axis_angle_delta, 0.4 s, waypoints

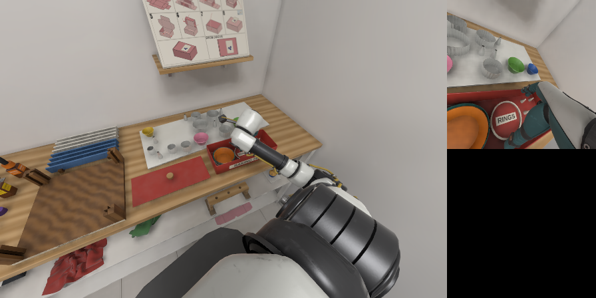R 394 -459 98, 0 0 -100, 55 -83 0, 96, tips 15 -13 123, 24 106 124, 6 106 126, -10 40 66, -21 39 59. Base. Camera 66 -56 608, 51 -43 -75, -63 -78 2

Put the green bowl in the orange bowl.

position: 0.0 -0.1 0.1; rotation: -0.62 -0.71 0.33 0.1; thumb: 0.0 0.1 0.0; index: 0.0 0.0 0.0; middle: 0.0 0.0 0.0; ring: 0.0 0.0 0.0; little: 0.0 0.0 0.0
base: -1.1 -5.4 -0.2
